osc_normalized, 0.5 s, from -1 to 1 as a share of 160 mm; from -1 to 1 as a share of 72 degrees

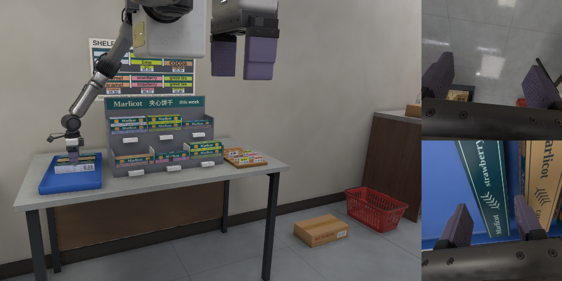R 340 -495 74, 0 0 -100, -5 -100 0, 58. L 48 623 525, 0 0 -100, 0 -100 0, 94. Base. Camera 245 996 529, -37 -89 -25, -92 38 3

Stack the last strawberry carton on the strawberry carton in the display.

[-0.006, -0.002, -0.001, 0.000, 0.000, 0.000, -0.23, 0.000, 0.000, 0.000, 0.000, 0.000, 0.000, -1.00, 0.000, 0.000, 0.000]
